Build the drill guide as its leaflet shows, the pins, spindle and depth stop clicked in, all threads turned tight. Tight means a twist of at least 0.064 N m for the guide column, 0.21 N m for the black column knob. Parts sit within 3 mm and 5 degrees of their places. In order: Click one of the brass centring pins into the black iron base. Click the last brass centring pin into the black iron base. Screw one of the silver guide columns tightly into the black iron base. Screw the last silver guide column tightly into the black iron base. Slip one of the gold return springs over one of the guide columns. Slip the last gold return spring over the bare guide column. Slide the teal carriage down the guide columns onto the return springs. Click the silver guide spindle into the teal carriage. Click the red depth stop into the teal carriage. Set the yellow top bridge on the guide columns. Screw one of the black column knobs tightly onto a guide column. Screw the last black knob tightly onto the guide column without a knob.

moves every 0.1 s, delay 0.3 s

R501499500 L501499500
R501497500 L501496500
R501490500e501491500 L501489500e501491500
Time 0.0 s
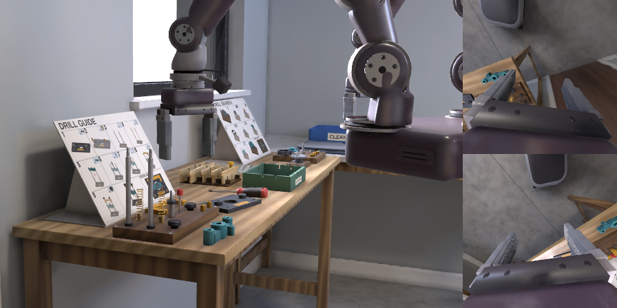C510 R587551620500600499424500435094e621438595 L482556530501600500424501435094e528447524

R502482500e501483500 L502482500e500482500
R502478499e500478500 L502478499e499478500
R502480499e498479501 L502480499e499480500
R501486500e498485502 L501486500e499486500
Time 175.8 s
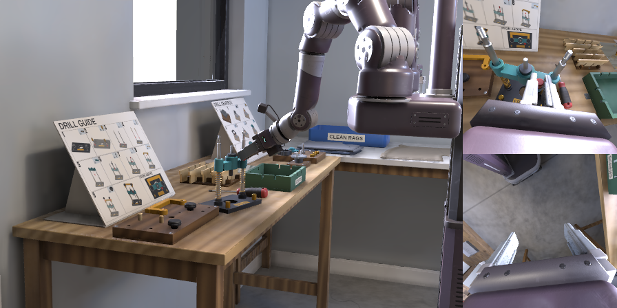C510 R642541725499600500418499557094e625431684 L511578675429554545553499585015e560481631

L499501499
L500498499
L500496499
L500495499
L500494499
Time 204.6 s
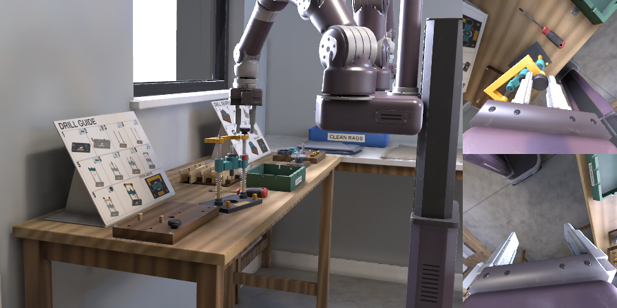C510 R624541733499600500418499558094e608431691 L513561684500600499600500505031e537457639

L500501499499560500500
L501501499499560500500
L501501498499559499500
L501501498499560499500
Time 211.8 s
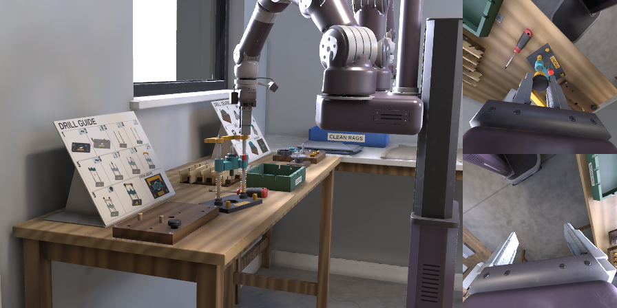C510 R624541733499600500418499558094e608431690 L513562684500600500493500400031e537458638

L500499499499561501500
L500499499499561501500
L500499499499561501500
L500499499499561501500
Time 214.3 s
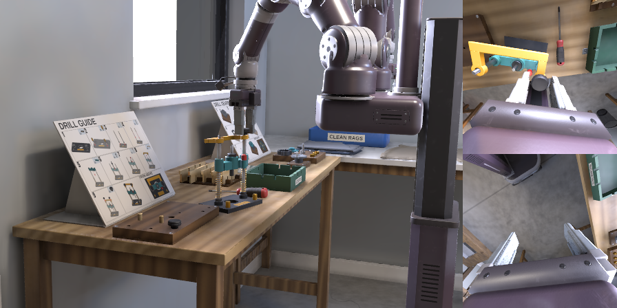C510 R625541733499600500418499558094e608431691 L513562684501600500546500589042e537458638

L501500498500439500500
L501500499500439500500
L500499499500439500500
L500499499500439500500
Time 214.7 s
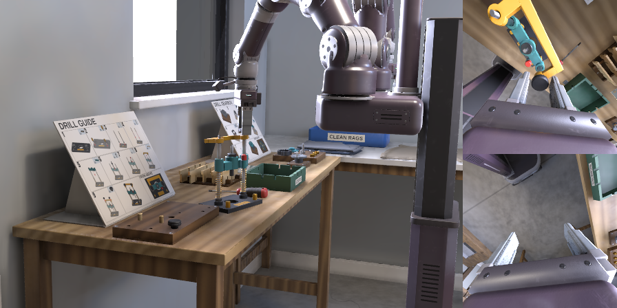C510 R625541733499600500418499558094e608431691 L513562684500600501459499591042e537458638

L500499499501440500500
L500499498501440500500
L500499498500439500500
L500499499500439500500
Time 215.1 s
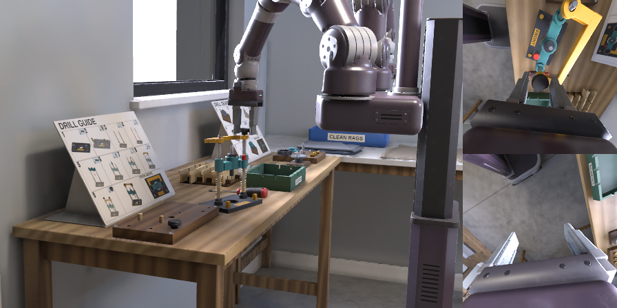C510 R625541733499600500418499558094e608431691 L513562684500600501403499526042e537458638

L500500499501439500500
L500500499501440500500
L500499498501439500500
L500499499500439500500
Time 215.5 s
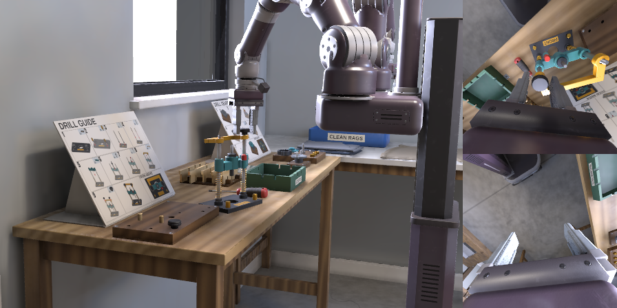C510 R625541733499600500418499558094e608431691 L513562684499600500419499441042e537458638

L500499499501440500500
L500499499501440500500
L500499499501439500500
L500500499501439500500
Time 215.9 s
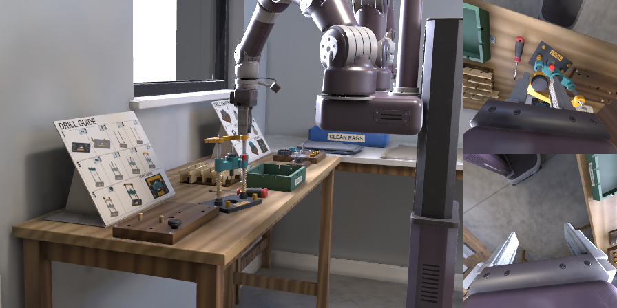C510 R625541733499600500418499558094e608431691 L513562684499600499495499400042e537458638

L501500498501440500500
L501499498501440500500
L500499499500439500500
L500499499500439500500
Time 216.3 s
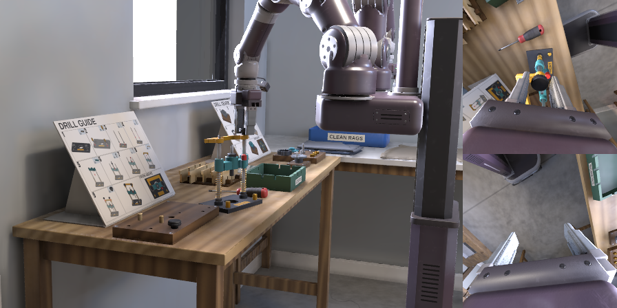C510 R625541733499600500418499558094e608431691 L513562684500600499575500433042e537458638

L500499499501443500460
L500499499501465500460
L500500499500487500466
hold
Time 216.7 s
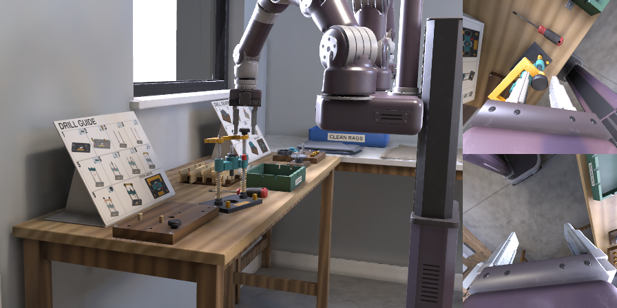C510 R625541733499600500418499558094e608431691 L513562684501600500599499515034e537458638

L501500499500504500500
L501500498500525500500
L501500498500548500500
L501500499500558500500
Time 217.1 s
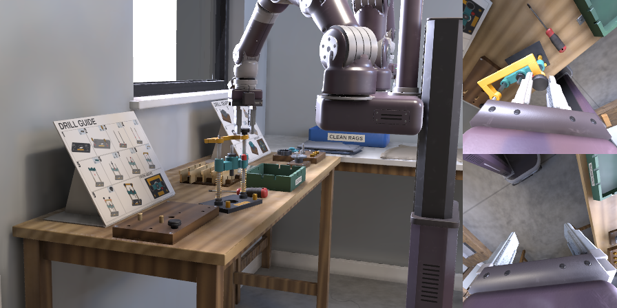C510 R625541733499600500418499558094e608431691 L513562684501600500597499525031e537458638

L501500499499560500500
L500500498499561500500
L501500498500561500500
L501500498500560500500
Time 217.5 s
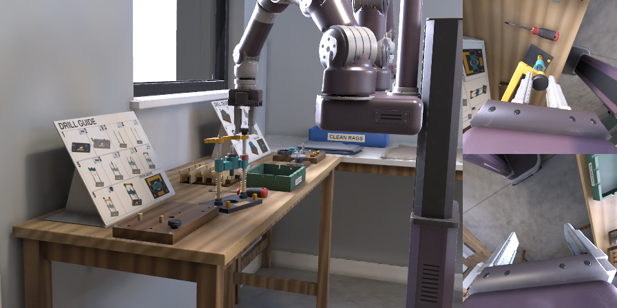C510 R624541733499600500418499558094e608431691 L513562684500600499587499450031e537458638

L501500499499561500500
L501500499499561500500
L501500498499561500500
L501500498499561500500
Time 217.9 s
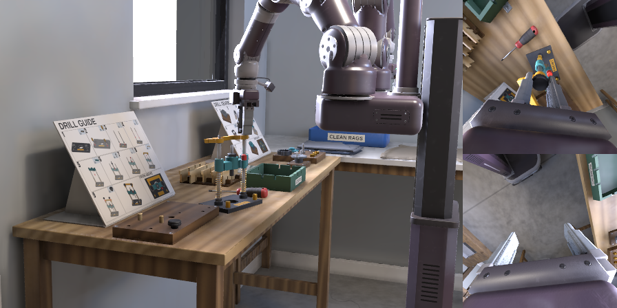C510 R624541733499600500418499558094e608431691 L513562684500600500515500401031e537458638

L500500498499561500500
L500500498499560501500
L501500498499561501500
L500500498499561501500
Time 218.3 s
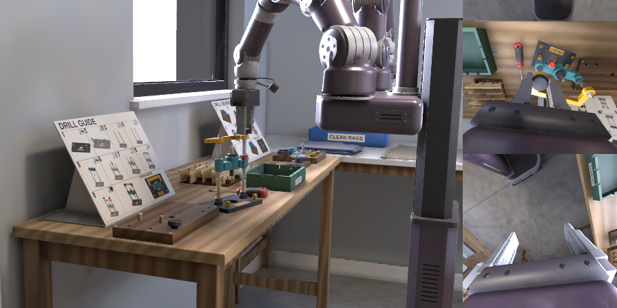C510 R624541733499600500418499558094e608431691 L513562684500600500432500426031e537458637

L500500498499561501500
L501500499499560501500
L501500499499561501500
L500500498500561501500
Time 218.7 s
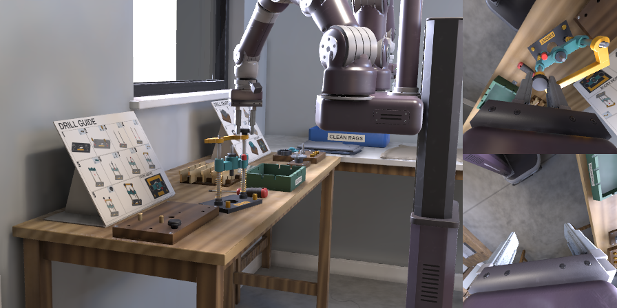C510 R624541733499600500418499558094e608431691 L513562684500600501400500507031e537458637

L500500498500561501500
L501500499500560501500
L501500499500560500500
L500500499500561500500
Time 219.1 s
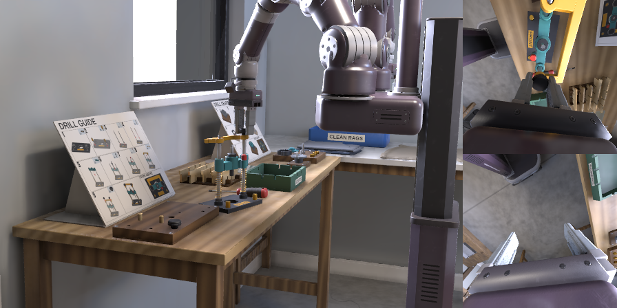C510 R625541733499600500418499558094e608431691 L513562684500600501443500582031e537458637

L501500498500561500500
L501500498500561500500
L501500499500557500512
L501500499500536500500
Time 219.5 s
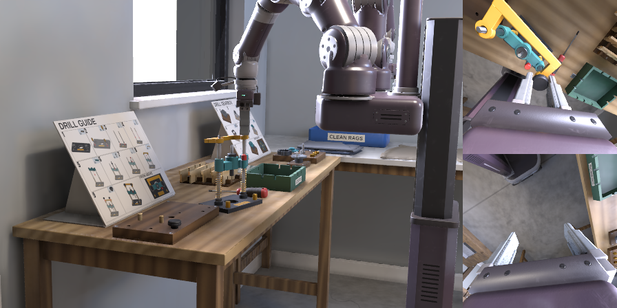C510 R625541733499600500418499558094e608431691 L513562684501600500527499596031e537458637

L500499499
L500499499500502500500
hold
L500499499
